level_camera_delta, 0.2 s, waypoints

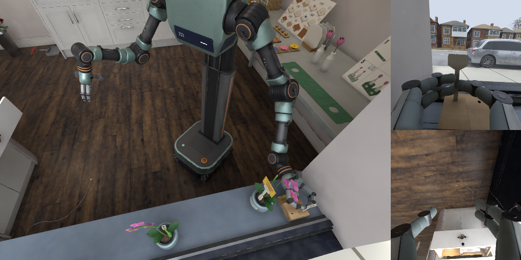R -583 652 780, -30 95 -6, 18 -1 -98, 72, tips 0 -45 146, 12 44 146, -12 44 147. L 439 769 215, 23 0 -97, -97 0 -23, 2, tips 0 11 131, 12 -8 132, -12 -8 132. Base. Camera 844, 0 78 63, 100 1 0

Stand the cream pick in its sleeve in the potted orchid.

R500500501500500500501t500499500i500500500m500500500 L499500500500500500498t500499498i500502498m500502498 B500500499
